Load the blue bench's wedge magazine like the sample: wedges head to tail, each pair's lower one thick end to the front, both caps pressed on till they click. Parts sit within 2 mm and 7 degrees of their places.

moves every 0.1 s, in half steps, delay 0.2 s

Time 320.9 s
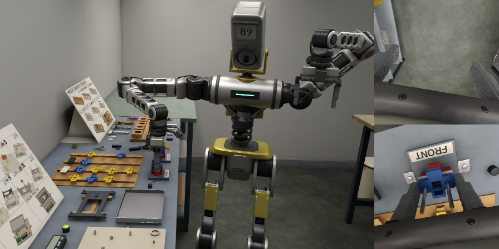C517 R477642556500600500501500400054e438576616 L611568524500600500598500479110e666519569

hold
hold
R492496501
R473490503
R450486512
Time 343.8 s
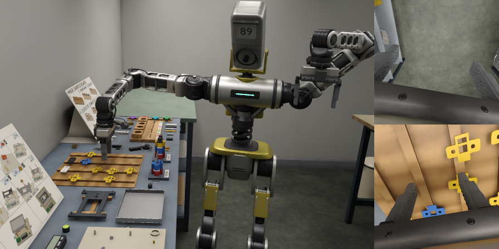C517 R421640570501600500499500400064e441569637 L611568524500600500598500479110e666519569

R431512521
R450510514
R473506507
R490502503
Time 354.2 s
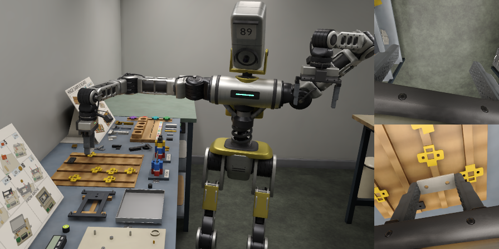C517 R413629556499600500500500400054e438574624 L611568524500600500598500479110e666519569

R611484501
R613488501
R611492501
R611496501
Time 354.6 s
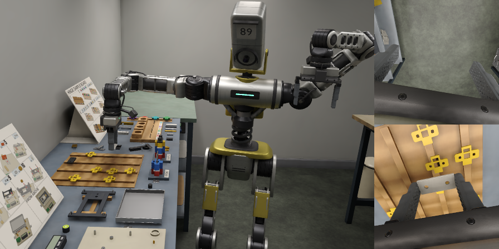C517 R436624556499600500501500400054e439572628 L611568524500600500598500479110e666519569

R611502501
R607506500
R597512501500498498500
R573516500
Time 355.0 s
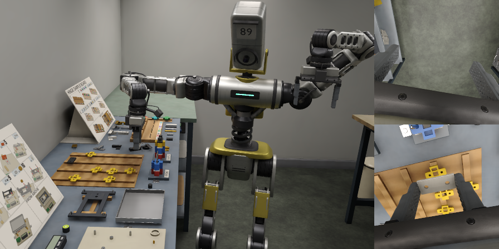C517 R460623556499600500501500400054e438573625 L611568524500600500598500479110e666519569

R546516500500500498500
R522510499
hold
hold
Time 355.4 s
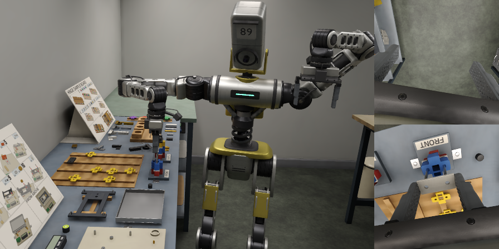C517 R476626556500600500501500400054e438576617 L611568524500600500598500479110e666519569

hold
R500506500
R500512500
R500516500
R500518500
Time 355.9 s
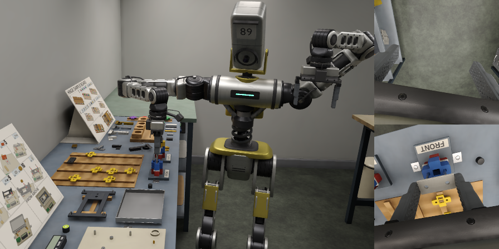C517 R477627556500600500501500400054e438576616 L611568524500600500598500479110e666519569

R500528500
R500538500
R500536500e498498500
R500528500
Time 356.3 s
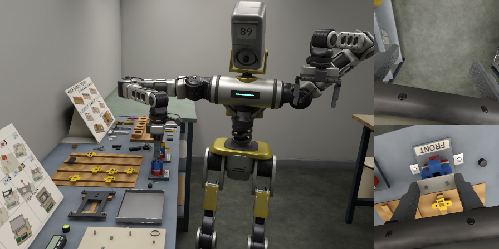C517 R477631556500600500501500400054e438577617 L611568524500600500598500479110e666519569

R500516500
hold
hold
hold
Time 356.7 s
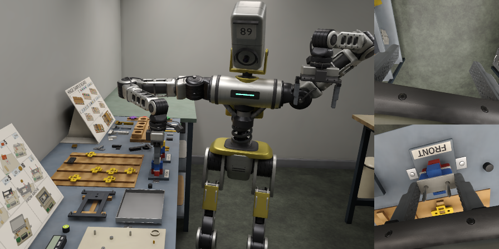C517 R477637556500600500501500400054e438577617 L611568524500600500598500479110e666519569

R500498500500500500510
hold
R500500500
hold
R490496501
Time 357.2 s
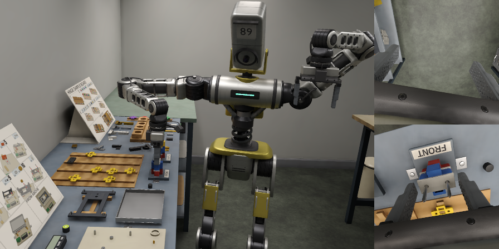C517 R477637556500600500501500400064e438577617 L611568524500600500598500479110e666519569

R472488500
R445490501
R421498502500498500500
R408514506500496500500
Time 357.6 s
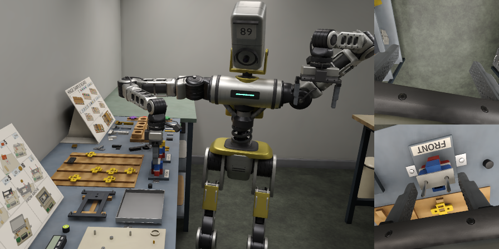C517 R474636556500600500501500400064e438576618 L611568524500600500598500479110e666519569

R408530510500494500500
R424536512500494500500
R448532509
R473522505
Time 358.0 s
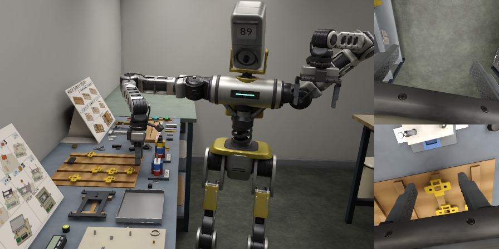C517 R456639558500600500504500400064e439573627 L611568524500600500598500479110e666519569

R490510503500500502500
hold
hold
hold
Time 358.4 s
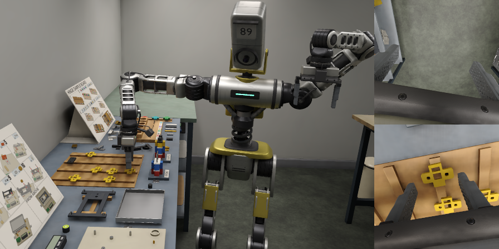C517 R449644559500600500506500400064e439573629 L611568524500600500598500479110e666519569

R500514498
R503530496
R502534498
R502528500
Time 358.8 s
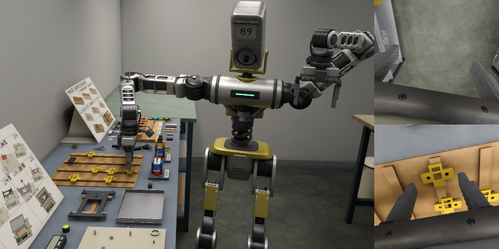C517 R449645559500600500506500400064e439573629 L611568524500600500598500479110e666519569

R500516498
hold
R500500500
R500498502500500500460
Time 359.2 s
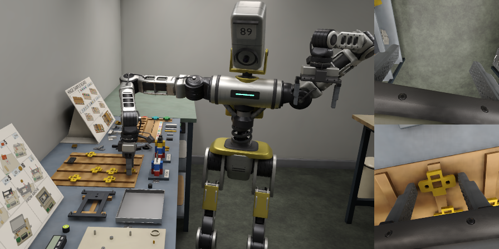C517 R449651559500600500506500400064e439574627 L611568524500600500598500479110e666519569

R500500500500500500460
R500500500500500500460
R500500500500500500490
R500498500500500500490
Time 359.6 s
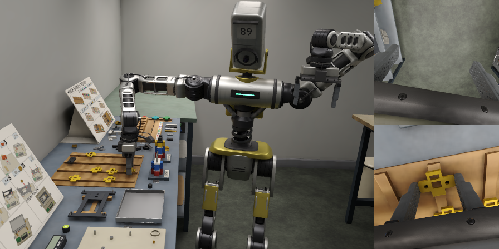C517 R449651559500600500506500400054e439574627 L611568524500600500598500479110e666519569

R502482500500500500490
R504464501
R508440499
R516424498500502500500
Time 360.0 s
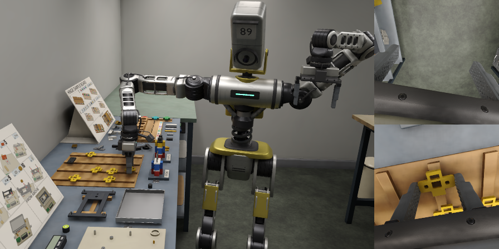C517 R449648559500600500506500400054e439574627 L610568524500600500598500479110e666519569

R531416498500504500500
R545418496
R563432494500504500500
R577452494
